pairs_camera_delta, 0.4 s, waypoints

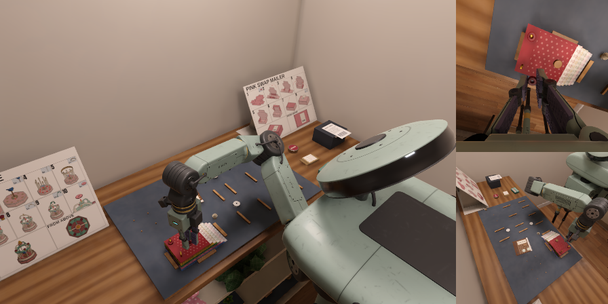R -116 261 905, 0 80 59, 51 -51 69, 15. Base. Camera 1685, 1 -80 -60

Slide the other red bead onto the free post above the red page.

position x=-21 y=+9 z=-10 rotation rx=+0.1 ry=-1.9 rz=-1.2 grip=-4 | base forward=+0 left=+0 turn_left=+0.0
